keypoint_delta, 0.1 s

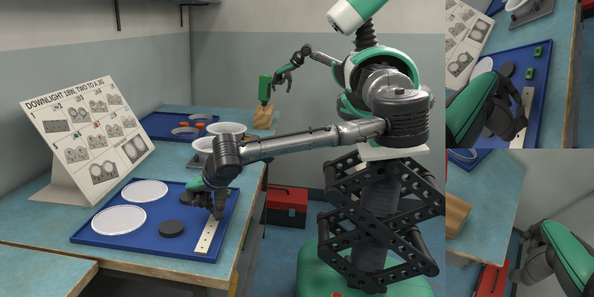R 293 330 1676, 0 100 1, -92 -1 40, 35, tips 15 13 125, 15 81 125, 6 43 74, -10 40 66, -22 39 59. L -22 427 668, 1 100 0, 44 0 -90, 0, tips 17 -35 106, 19 -54 108, 7 -43 68, -10 -41 60, -21 -41 55. Base. Camera 1229, 0 36 93, 100 0 0

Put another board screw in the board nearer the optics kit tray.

R500500500504500498496500502t501499500i501499500m500500500r500501499l500500500 L499494502500501500500501500t500498499i500503499m500500500r500500500l500500500
